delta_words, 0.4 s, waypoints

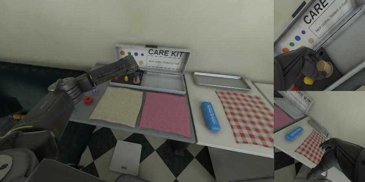R 505 291 84, 0 100 0, 28 0 96, 81, tips 13 -10 103, 18 89 104, 3 90 105, -11 90 102, -24 88 86. L -2 453 562, 1 100 7, -18 7 -98, 33, tips 12 -16 105, 20 -62 106, 5 -62 106, -9 -36 47, -18 -35 43. Base. Head 16 46. Camera 512, 0 72 69, 100 0 0

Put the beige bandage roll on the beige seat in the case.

R right 0 tipaway 0 L down 3 tipaway 0 open 8t500505500i500495500m500495500r500500500l500500500 B500500500 E499500
